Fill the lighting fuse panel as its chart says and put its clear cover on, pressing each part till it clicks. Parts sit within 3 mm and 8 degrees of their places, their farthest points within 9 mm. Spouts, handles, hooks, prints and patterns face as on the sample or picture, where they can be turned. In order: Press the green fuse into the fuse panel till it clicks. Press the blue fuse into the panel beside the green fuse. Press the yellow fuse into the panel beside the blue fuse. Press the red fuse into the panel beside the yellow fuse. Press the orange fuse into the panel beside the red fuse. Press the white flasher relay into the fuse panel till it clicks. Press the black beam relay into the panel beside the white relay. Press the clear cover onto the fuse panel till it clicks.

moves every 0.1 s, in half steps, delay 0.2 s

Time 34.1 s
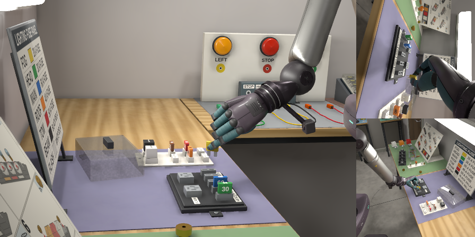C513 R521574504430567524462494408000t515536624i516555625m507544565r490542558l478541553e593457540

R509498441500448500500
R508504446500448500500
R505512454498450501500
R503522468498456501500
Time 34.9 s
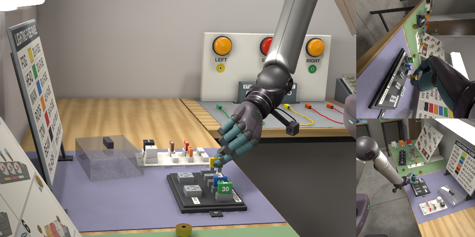C513 R522578487428567485514493401000t515536624i516555625m507544565r490542558l478541553e579464553

hold
hold
R503498503497500499500
hold
hold
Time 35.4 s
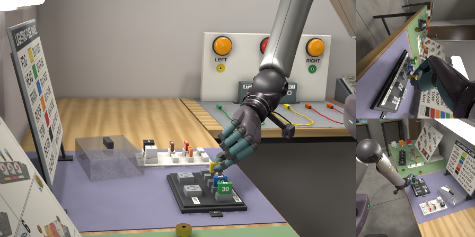C513 R522579487428567483517494402000t515536624i516555625m507544565r490542558l478541553e578465553

R501498502500500500500
hold
hold
R503502501503498501500
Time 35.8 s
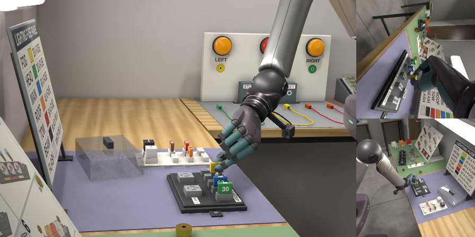C513 R522579487428567482517493402000t515536624i516555625m507544565r490542558l478541553e577465554

R504504500505498502500
R504508500507498501500
R502508499505498502500
R502510499
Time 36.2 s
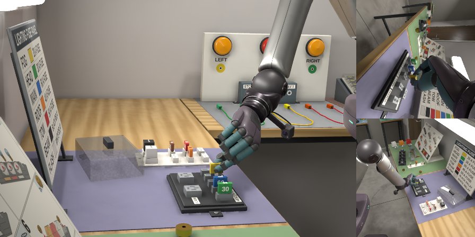C513 R523580487428567483518495402000t515536624i516555625m507544565r490542558l478541553e577465553

R503510501
R503508501
hold
hold
